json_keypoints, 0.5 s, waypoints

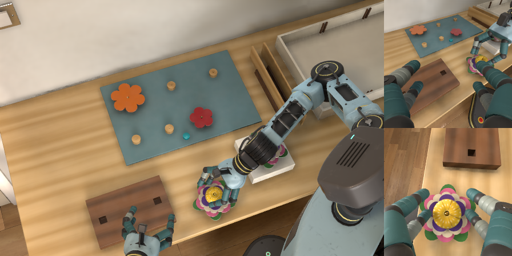R 365 11 87, 30 53 -79, 87 -50 0, 53, tips 19 -35 131, 19 35 131, -19 36 131, -19 -35 131. L 429 202 210, 33 -80 -50, -92 -38 0, 81, tips 19 49 131, 19 -49 131, -19 -49 131, -19 49 131. Base. Camera 150 486 1476, 24 -39 -89, -82 -56 3
{"right": {"points": [328.4, -51.7, 182.9, 333.0, 29.6, 87.4, 396.4, -6.8, 87.5], "thumb": [18.6, -34.7, 131.1], "index": [18.6, 34.7, 130.9], "middle": [-18.6, 35.6, 131.2], "ring": [-18.6, -35.0, 131.1]}, "left": {"points": [389.4, 297.9, 269.2, 382.5, 182.3, 209.7, 475.9, 221.0, 209.6], "thumb": [18.6, 48.6, 131.3], "index": [18.6, -48.7, 131.2], "middle": [-18.6, -48.6, 131.0], "ring": [-18.6, 49.2, 131.1]}, "base": [0.0, 0.0, 0.000]}

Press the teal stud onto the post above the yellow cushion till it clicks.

{"right": {"points": [390.2, -88.8, 212.3, 425.7, -23.3, 115.3, 457.4, -57.9, 114.9], "thumb": [18.6, -20.2, 128.9], "index": [18.6, 17.1, 127.6], "middle": [-18.6, 17.0, 128.0], "ring": [-18.6, -17.6, 127.8]}, "left": {"points": [389.5, 298.0, 269.2, 382.4, 182.4, 209.6, 476.2, 221.2, 209.5], "thumb": [18.6, 48.8, 131.3], "index": [18.6, -48.8, 131.5], "middle": [-18.6, -48.1, 131.7], "ring": [-18.6, 48.6, 130.8]}, "base": [0.1, -0.1, 0.000]}
